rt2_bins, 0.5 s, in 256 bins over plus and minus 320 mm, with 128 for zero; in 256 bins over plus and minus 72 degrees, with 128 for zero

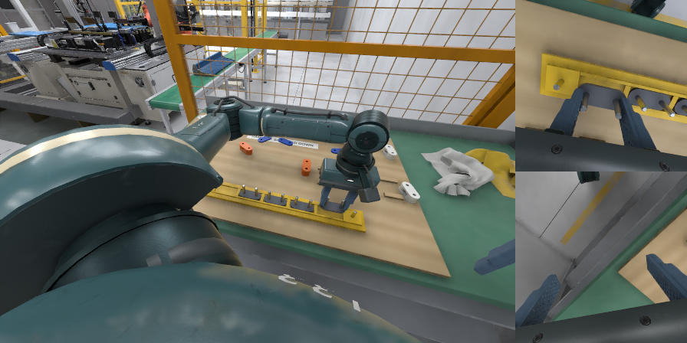R 394 -134 178, 0 0 -100, 0 100 0, 110. L 416 154 72, -1 0 -100, -57 82 0, 45. Base. Head 50 44. Camera 82 63 457, 46 55 -69, 77 -64 0

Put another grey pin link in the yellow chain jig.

0 128 128 128 128 128 128 0 128 128 119 128 128 128 174 128 128 128 128 128
